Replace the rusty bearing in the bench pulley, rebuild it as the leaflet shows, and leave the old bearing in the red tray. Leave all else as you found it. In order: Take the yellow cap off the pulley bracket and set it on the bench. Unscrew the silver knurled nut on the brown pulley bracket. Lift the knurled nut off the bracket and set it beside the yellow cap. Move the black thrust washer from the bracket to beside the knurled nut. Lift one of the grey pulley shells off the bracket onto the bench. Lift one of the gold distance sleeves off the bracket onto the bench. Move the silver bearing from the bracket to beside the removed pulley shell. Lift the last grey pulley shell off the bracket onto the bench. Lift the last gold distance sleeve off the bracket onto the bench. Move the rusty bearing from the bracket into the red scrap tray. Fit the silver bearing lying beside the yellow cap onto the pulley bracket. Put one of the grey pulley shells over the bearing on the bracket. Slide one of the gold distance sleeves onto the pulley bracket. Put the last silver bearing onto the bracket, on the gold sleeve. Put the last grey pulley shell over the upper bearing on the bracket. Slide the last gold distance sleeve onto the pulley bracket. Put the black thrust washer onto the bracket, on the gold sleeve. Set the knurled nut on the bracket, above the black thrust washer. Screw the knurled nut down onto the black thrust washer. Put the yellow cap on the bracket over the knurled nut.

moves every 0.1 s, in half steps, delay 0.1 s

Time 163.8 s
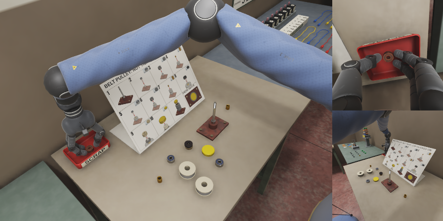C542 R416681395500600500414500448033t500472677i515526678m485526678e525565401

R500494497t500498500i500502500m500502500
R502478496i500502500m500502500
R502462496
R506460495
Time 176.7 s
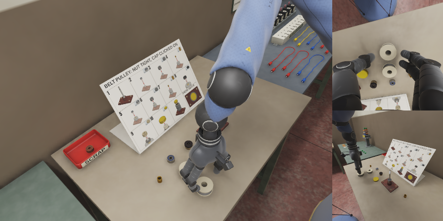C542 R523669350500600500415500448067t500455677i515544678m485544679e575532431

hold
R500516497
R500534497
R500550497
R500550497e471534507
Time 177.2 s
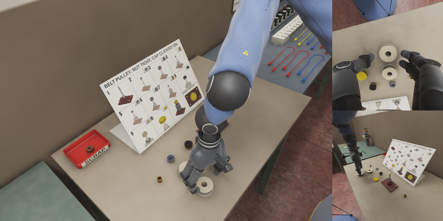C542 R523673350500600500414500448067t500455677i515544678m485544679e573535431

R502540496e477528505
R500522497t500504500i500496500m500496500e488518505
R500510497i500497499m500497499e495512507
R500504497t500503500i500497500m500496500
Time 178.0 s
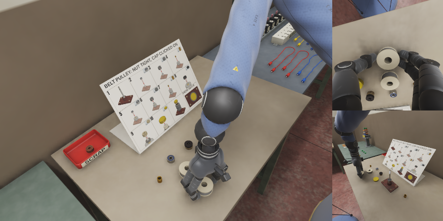C542 R523682350500600500414500448055t500461676i515539677m485538678e567541432

Rt500509499i500494500m500493499
Rt500513497i500491499m500490498
Rt500511497
Rt500513497i500490498m500488498
hold
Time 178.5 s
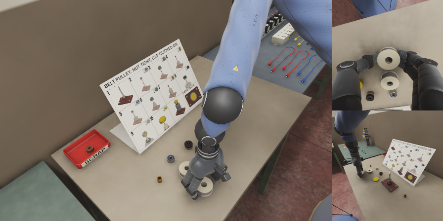C542 R523682350500600500414500448048t500465676i515535678m485536678e567541432

hold
R501478499
R501456499
R503426506e554456506
R505406514e575446508
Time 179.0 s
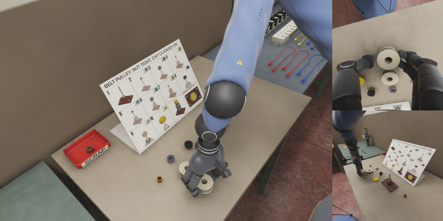C542 R523677350500600500415500448048t500464676i515535678m485535678e570538432

R508394530e594446515
R511400544e601458522
R514410560e606470528
R516420572e606478531
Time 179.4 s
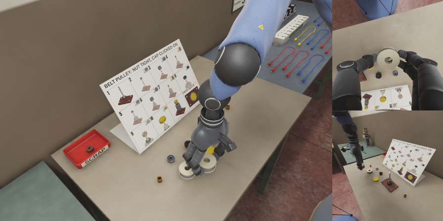C542 R525656358499600500415499448048t500464676i515535678m485535678e588527434

R518432583e605488532
R521442589e599496532
R522454596e596506532
R523462600e589512530
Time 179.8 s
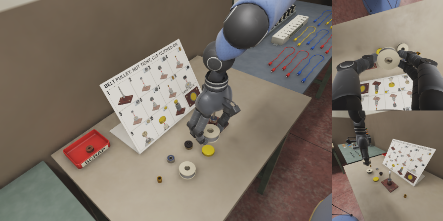C542 R529643376499600499415499448048t500464676i515535678m485535678e611524440

R523474603e582516528
R523482606e576520528
R524492605e568526527
R523502603e561530526
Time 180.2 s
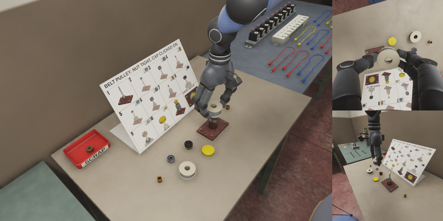C542 R535638398500600499415499448048t500464676i515535678m485535678e629527446

R522516593e547534525
R517524576e534532523
R511526544
R503522519
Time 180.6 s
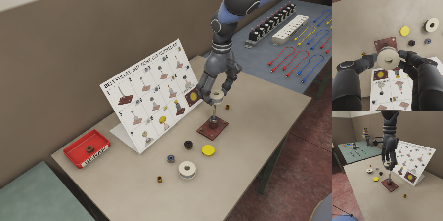C542 R539642417500600498415499448048t500464676i515535678m485535678e640534451

R500514503
hold
R500500497
hold
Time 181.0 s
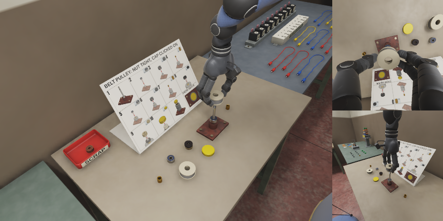C542 R539645418500600500415500448048t500464676i515535678m485535678e640536453

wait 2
R503504497
R503514497
R503524497
R500532497
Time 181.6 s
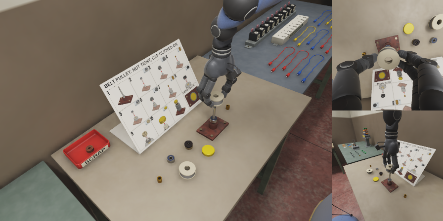C542 R539647418500600500415500448048t500464676i515535678m485535678e640537453

R500550497e488524514
R500568497e482532519
R499572496e481536520
R500562497
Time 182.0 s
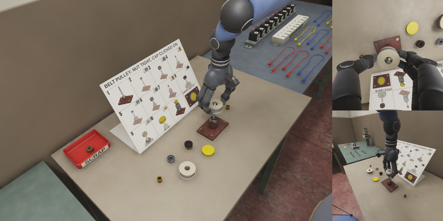C542 R539658418500600500415500448048t500464676i515535678m485535678e637541456

R502546496
R502530496
R500522497
R500518497t500510498i500493499m500491498
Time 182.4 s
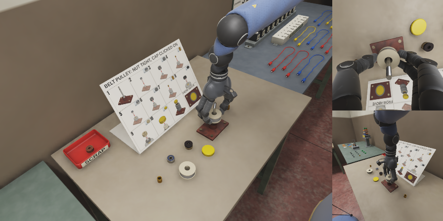C542 R539669418500600500415500448048t500464676i515535678m485535678e633547459

R500512497t500503500i500498500m500497500
R500506497t500499500i500501500m500501500
Rt500498500i500502500m500502500
Rt500497500i500503500m500503500
